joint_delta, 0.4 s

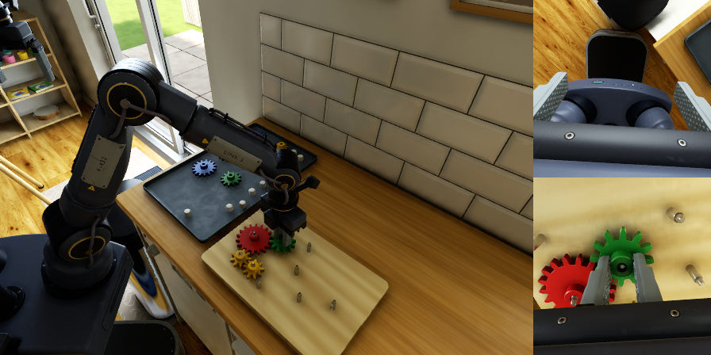R joints 52 17 -36 92 10 54 -39, 118 -642 968, -1 0 -100, -77 -63 1, 22. L joints -49 28 -3 59 -13 108 44, 378 -16 1286, 0 0 -100, 0 -100 0, 110. Torso joints 543. Base. Camera -381 -611 1627, 74 1 -67, -1 -100 -2

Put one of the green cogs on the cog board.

R508514504506511482491478 B500500500
